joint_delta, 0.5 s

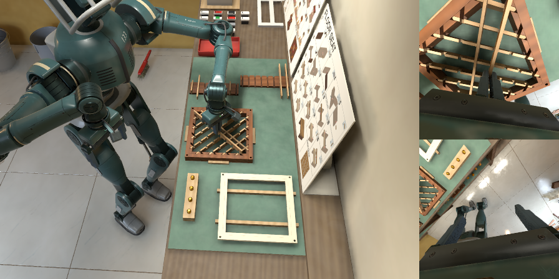R joints 128 66 -98 113 -64 108 -130, 360 -298 1188, 0 0 -100, 0 -100 0, 110. L joints 77 32 -87 96 -102 87 49, 463 116 915, -1 1 -100, -26 -96 0, 5. Torso joints 431. Base. Camera 972 -673 2057, -35 51 -79, 84 55 -2

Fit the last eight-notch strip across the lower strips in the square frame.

L493501496496494492496495 B500500500
